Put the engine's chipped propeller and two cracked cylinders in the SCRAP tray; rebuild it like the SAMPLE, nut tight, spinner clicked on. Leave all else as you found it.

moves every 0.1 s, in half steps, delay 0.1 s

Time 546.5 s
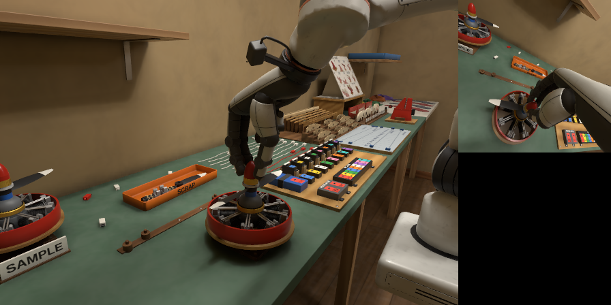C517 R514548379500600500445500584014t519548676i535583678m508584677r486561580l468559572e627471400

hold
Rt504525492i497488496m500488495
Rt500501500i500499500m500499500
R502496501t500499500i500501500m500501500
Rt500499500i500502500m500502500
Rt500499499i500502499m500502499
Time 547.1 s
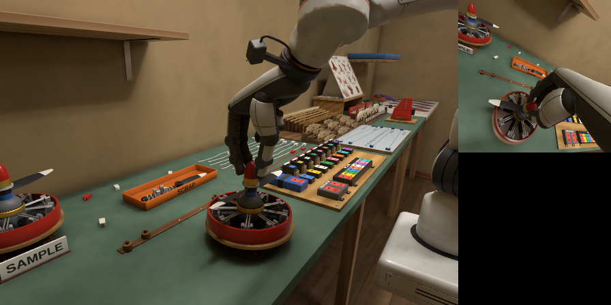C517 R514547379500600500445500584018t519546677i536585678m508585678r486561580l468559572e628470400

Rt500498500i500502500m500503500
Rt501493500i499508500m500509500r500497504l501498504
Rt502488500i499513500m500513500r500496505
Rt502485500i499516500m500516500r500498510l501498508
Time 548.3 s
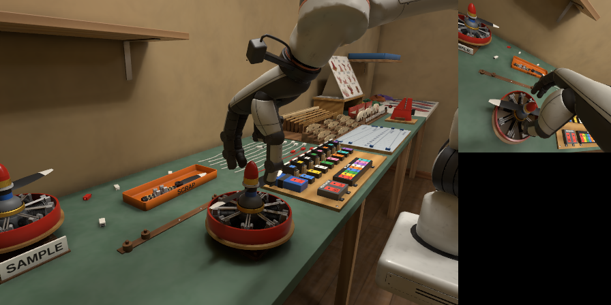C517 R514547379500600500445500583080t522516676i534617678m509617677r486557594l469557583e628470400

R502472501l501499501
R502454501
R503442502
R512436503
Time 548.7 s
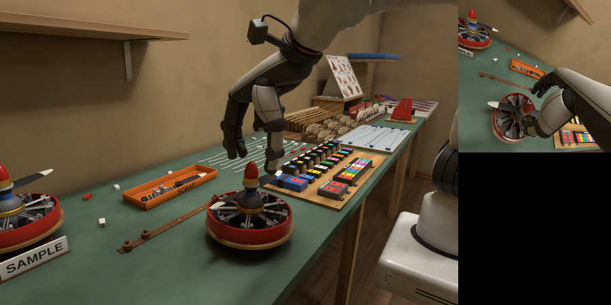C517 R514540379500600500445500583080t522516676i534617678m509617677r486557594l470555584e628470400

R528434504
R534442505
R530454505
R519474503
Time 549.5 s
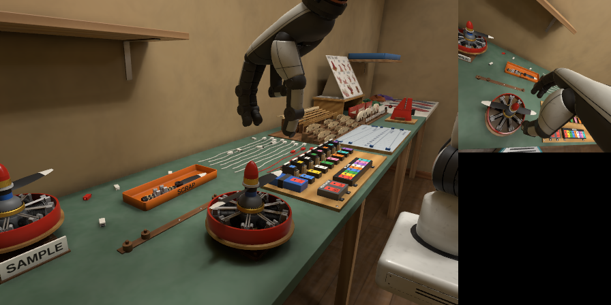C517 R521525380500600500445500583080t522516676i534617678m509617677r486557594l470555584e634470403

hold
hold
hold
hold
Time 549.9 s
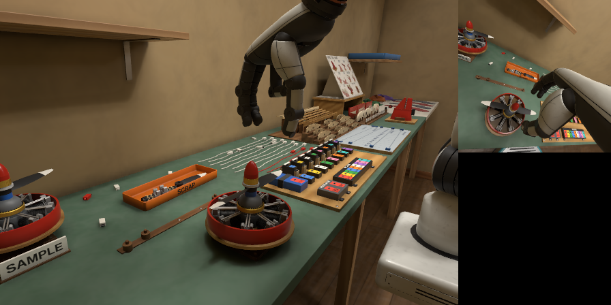C517 R521525380500600500445500583080t522516676i534617678m509617677r486557594l470555584e634470403

hold
hold
hold
hold
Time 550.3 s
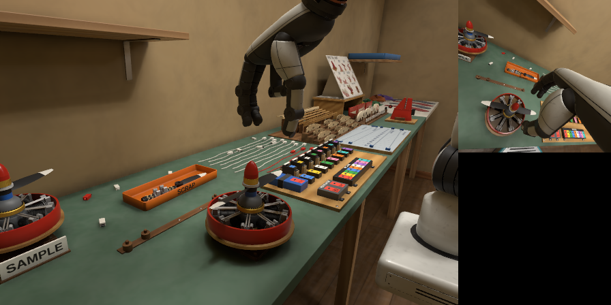C517 R521525380500600500445500583080t522516676i534617678m509617677r486557594l470555584e634470403

done
